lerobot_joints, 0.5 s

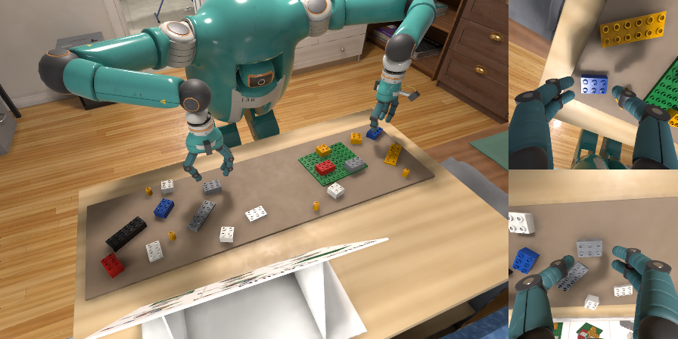R joints 101 91 -73 129 96 -81 -25, 408 -269 854, 0 1 -100, 6 100 1, 55, tips 0 -37 145, 12 36 147, -12 36 147. L joints 85 89 -57 125 -88 84 -9, 425 283 841, 2 -1 -100, 39 -92 2, 55, tips 0 37 145, 12 -36 146, -12 -36 146. Torso joints 380. Base. Camera 1004 -380 1436, -67 26 -70, 41 91 -5
{"right_j1.pos": 100.8, "right_j2.pos": 91.2, "right_j3.pos": -73.0, "right_j4.pos": 128.6, "right_j5.pos": 96.0, "right_j6.pos": -80.6, "right_j7.pos": -25.2, "right_grip.pos": 44, "right_thumb_x.pos": 0.0, "right_thumb_y.pos": -36.7, "right_thumb_z.pos": 144.9, "right_index_x.pos": 11.5, "right_index_y.pos": 35.6, "right_index_z.pos": 146.6, "right_middle_x.pos": -11.5, "right_middle_y.pos": 35.8, "right_middle_z.pos": 146.7, "left_j1.pos": 84.7, "left_j2.pos": 89.2, "left_j3.pos": -56.5, "left_j4.pos": 125.2, "left_j5.pos": -87.9, "left_j6.pos": 84.1, "left_j7.pos": -9.2, "left_grip.pos": 44, "left_thumb_x.pos": 0.0, "left_thumb_y.pos": 36.6, "left_thumb_z.pos": 145.4, "left_index_x.pos": 11.5, "left_index_y.pos": -35.6, "left_index_z.pos": 146.4, "left_middle_x.pos": -11.5, "left_middle_y.pos": -35.6, "left_middle_z.pos": 146.5, "t1.pos": 379.8, "forward.pos": 0.0, "left.pos": 0.0, "turn_left.pos": 0.0}

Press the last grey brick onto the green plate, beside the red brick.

{"right_j1.pos": 99.1, "right_j2.pos": 92.0, "right_j3.pos": -73.7, "right_j4.pos": 128.5, "right_j5.pos": 94.6, "right_j6.pos": -79.0, "right_j7.pos": -26.3, "right_grip.pos": 44, "right_thumb_x.pos": 0.0, "right_thumb_y.pos": -36.3, "right_thumb_z.pos": 144.9, "right_index_x.pos": 11.5, "right_index_y.pos": 35.8, "right_index_z.pos": 146.5, "right_middle_x.pos": -11.5, "right_middle_y.pos": 35.5, "right_middle_z.pos": 146.7, "left_j1.pos": 84.7, "left_j2.pos": 89.1, "left_j3.pos": -56.5, "left_j4.pos": 125.2, "left_j5.pos": -87.9, "left_j6.pos": 84.2, "left_j7.pos": -9.1, "left_grip.pos": 44, "left_thumb_x.pos": 0.0, "left_thumb_y.pos": 36.2, "left_thumb_z.pos": 145.4, "left_index_x.pos": 11.5, "left_index_y.pos": -35.6, "left_index_z.pos": 146.4, "left_middle_x.pos": -11.5, "left_middle_y.pos": -35.6, "left_middle_z.pos": 146.5, "t1.pos": 379.8, "forward.pos": -0.1, "left.pos": 0.0, "turn_left.pos": 0.0}
